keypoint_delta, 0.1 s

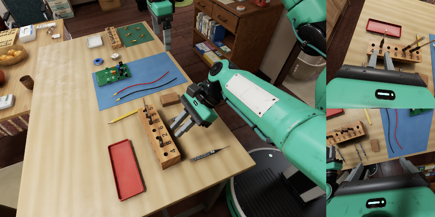R -28 306 566, 0 100 0, -31 0 95, 110. L 7 462 300, -64 71 -29, -40 0 92, 21. Camera 583, -6 77 64, 100 8 0

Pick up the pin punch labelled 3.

R500500500500500500500500500 L493506498
